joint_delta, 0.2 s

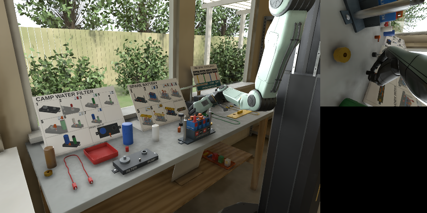R joints 101 6 85 55 -79 -141, 164 -518 37, 23 -67 -71, 95 32 -1, 2, tips 19 40 149, 22 68 150, 8 53 85, -14 48 76. Torso joints 690. Base. Camera 813 566 481, -35 -89 -28, -93 36 -1

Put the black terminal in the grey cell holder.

R500498527496485522498t502512497i502488496m500500496r500500498 B500500500
